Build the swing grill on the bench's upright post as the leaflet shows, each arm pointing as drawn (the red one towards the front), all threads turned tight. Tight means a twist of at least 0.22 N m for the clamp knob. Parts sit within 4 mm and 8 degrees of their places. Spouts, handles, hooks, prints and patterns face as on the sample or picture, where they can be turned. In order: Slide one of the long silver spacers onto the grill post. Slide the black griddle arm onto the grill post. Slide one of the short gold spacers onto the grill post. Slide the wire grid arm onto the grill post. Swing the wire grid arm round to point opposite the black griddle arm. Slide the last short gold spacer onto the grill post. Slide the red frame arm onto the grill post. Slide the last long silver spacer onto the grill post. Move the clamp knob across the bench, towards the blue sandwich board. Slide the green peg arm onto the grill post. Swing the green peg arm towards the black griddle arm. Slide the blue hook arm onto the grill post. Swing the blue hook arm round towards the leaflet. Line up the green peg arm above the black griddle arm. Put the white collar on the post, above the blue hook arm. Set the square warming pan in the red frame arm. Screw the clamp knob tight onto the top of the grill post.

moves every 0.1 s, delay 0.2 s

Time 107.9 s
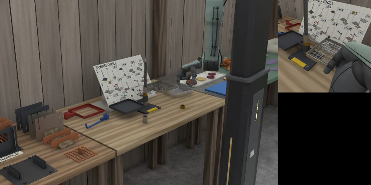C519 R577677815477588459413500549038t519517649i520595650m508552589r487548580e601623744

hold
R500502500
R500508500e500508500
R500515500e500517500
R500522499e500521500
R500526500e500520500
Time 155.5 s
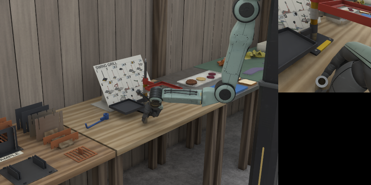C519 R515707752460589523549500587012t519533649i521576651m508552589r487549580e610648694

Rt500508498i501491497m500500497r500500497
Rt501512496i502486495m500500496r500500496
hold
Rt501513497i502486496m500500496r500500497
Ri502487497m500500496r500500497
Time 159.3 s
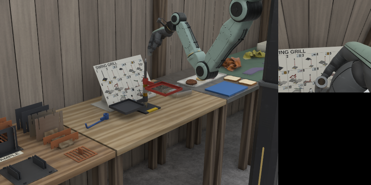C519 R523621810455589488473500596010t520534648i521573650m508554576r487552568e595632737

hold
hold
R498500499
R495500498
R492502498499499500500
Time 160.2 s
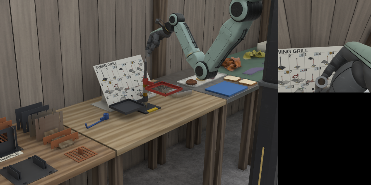C519 R519623809455588487473501596010t520534648i521573650m508554576r487552568e593632737

R498516499
R500519500
R501523500
R501529500
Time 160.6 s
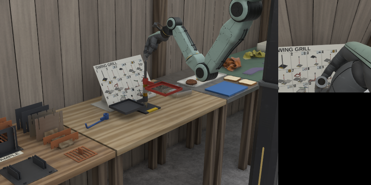C519 R516630808455588486472501596010t520534648i521573650m508554576r487552568e595635733

R500534500
R500538499
R500537499
R501531500
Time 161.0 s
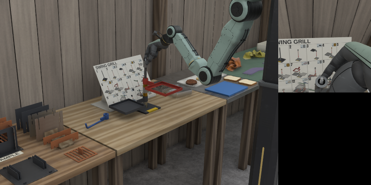C519 R517642808455588486472501596010t520534648i521574650m508554576r487552568e598638729

R501523500
R500512499
R500505499
hold
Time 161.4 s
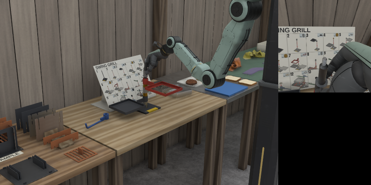C519 R517656808455588486472501596010t520534648i521574650m508554576r487552568e602641723

Rt501513497
R500500500
hold
Rt501510498i502490497
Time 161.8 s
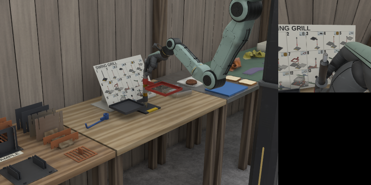C519 R517657808455588487473500596010t519534648i521574650m508554576r487552568e602641723

R501500500t500503499i500497499
Rt501500500i500501500
R502500500t500499500
R502499500t500499500
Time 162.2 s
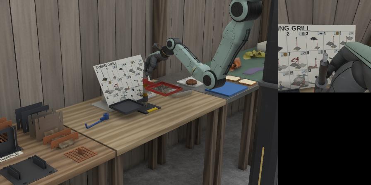C519 R517657808455588487473500596011t519533648i521574650m508554576r487552568e602641723

R502499501i500501500
R503498501499501500500t500497500i500502500
R507496502t500493500i499509499m500499503r500498503
R511495503t500491500i499511499m500500505r500497507
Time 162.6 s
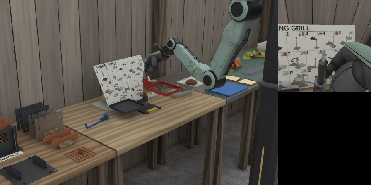C519 R518657808455588486473501596014t520532649i521576651m508554576r487552568e602641723

R518495506501498499500t500490500i499512500m500498509r500497508
R526495509501496498500t500490500i499511500m500499509r500499507
R533501512501494497500t500489500i499511500m499500507r500499505
R538508514501491496500t500489500i500511500m499501504
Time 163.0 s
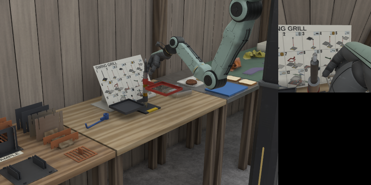C519 R523655810455588486472501596027t519523649i520587650m508553581r487549574e604641724

R542515516502488495500r500500502
R545518518504486494500t500497500m500500501
R546520518504485494500
R546521517504485494500
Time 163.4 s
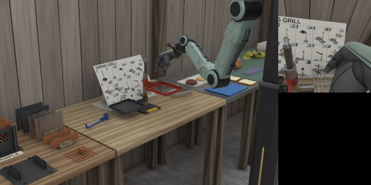C519 R542659816464592483457500590047t519510649i520601650m507553589r487548579e611641728

R546521517505485494500
R546521517505485494500
R546521517505485495500
R546521517506485495500
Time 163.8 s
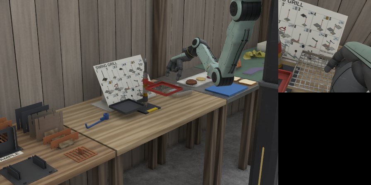C519 R561668823475595482439499580047t519510649i520601650m508552589r487549580e616640732

R546521517506485495500
R546521516506485495500
R546520516506485496500
R547521516507485496500
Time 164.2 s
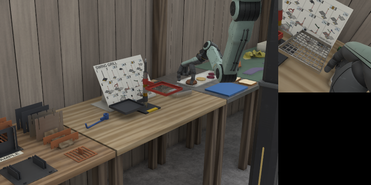C519 R582677830486598485423498563047t519510649i520601650m508552589r487549580e622637739

R547521516507485497500
R546520516507485497500
R541518515507487497500
R535515512506489498500
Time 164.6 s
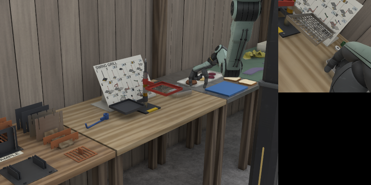C519 R606688838494600493409497541047t519510649i520601650m508552589r487549580e632630750

R525511508504492499500
R516506505503495499500
R507503502
hold
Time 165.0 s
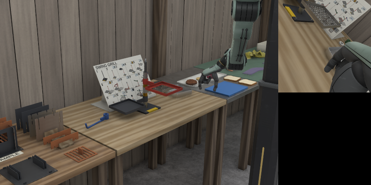C519 R619694843496600500404496527047t519510649i520601650m508552589r487549580e637624756

hold
hold
B502500500
B508500500
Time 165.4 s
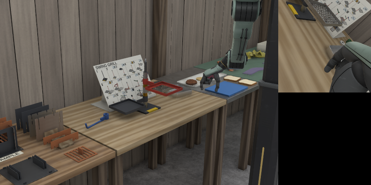C519 R621695843496600501403496525047t519510649i520601650m508552589r487549580e638624757

B516500500
B524500500
B531500500
B538500500
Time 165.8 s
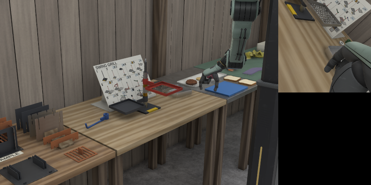C519 R618694846496600501403496525047t519510649i520601650m508552589r487549580e633624761

B544500500
B550500500
R499500501 B554500500
B557500500
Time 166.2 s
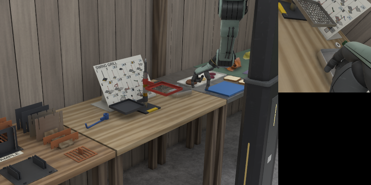C519 R603694857496600501403496525047t519510649i520601650m508552589r487549580e618624773

B560500500
B561500500
B561500500
B560500500
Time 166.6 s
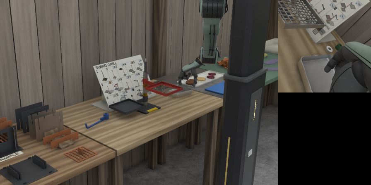C519 R583694874497600501403496525047t519510649i520601650m508552589r487549580e597624790

B558500500
B554500500
B550500500
B545500500
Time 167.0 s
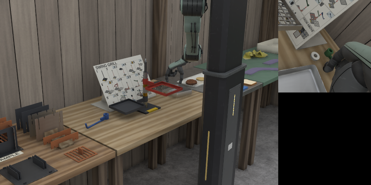C519 R565695889497600501403497525047t519510649i520601650m508552589r487549580e582624802

B539500500
B532500500
B525500500
B517500500
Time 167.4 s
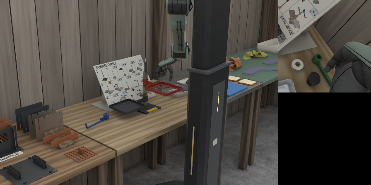C519 R547695903497600501403497525047t519510649i520601650m508552589r487549580e563623817

B509500500
hold
hold
hold
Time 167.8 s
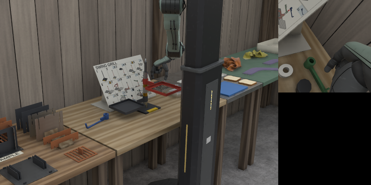C519 R542695907497600501403497525047t519510649i520601650m508552589r487549580e560623820

hold
hold
R499502498t500503500i500498500
R500504496t500506500i500495500
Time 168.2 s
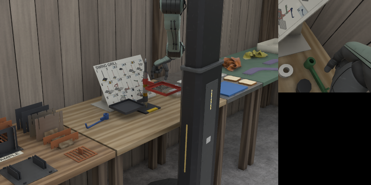C519 R543694906497600501403497525047t519510649i520601650m508552589r487549580e560624820

R499507493t500506500
R499510492t500505500i500495500
R498514491t500504500i500495500
R498516491t500504500i500495500
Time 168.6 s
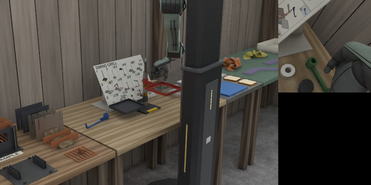C519 R542697904497600501403496525040t519515649i520597650m508552589r487549580e559626818

R499516492t500504500i500495500
R500514496t500504500i500495500
R500512498t500504500i500495500m500500501
R500509499t500504500i500495500
